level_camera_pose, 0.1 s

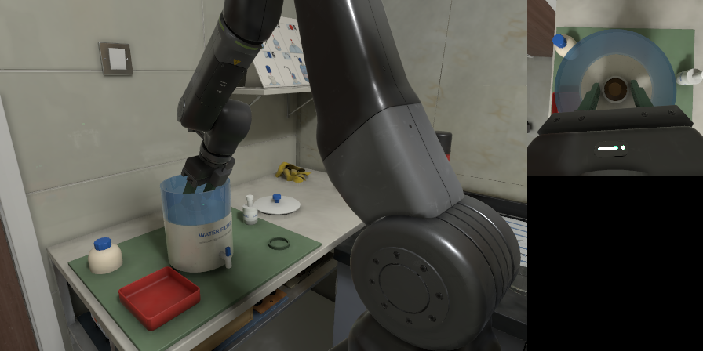R -162 271 699, -41 86 30, 59 0 81, 56. Camera 439, 0 30 95, 100 1 0
R460568425459586530559500581056

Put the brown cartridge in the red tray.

R460568425459586530559500581018
